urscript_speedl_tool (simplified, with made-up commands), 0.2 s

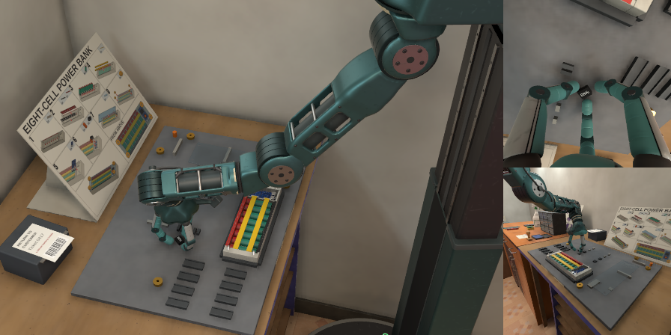R -171 1240 1077, 0 100 0, -44 0 -90, 30, tips 0 -23 152, 20 11 152, -20 12 152. Base. Camera 1267, 0 68 73, 100 0 0

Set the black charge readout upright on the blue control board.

speedl(in_tool([0.000, 0.000, 0.000, 0.00, 0.00, 0.00]), a=5)
rq_move(203)
set_thumb([0.000, 0.000, 0.000])
set_index([0.000, 0.000, 0.000])
set_middle([0.000, 0.000, 0.000])
set_base([0.000, 0.000, 0.00])
